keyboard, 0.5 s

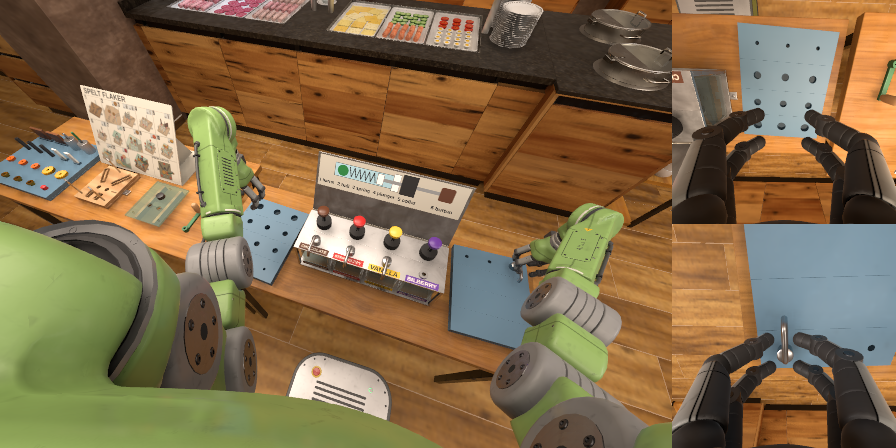R 594 744 323, 0 100 0, -96 0 28, 20, tips 19 -18 146, 18 18 147, -18 18 146, -18 -18 146. L -269 601 481, 0 100 0, -95 0 32, 44, tips 18 30 146, 18 -30 147, -18 -30 147, -18 30 147. Base. Camera 832, 0 84 55, 100 0 0

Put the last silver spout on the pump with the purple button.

R> f16
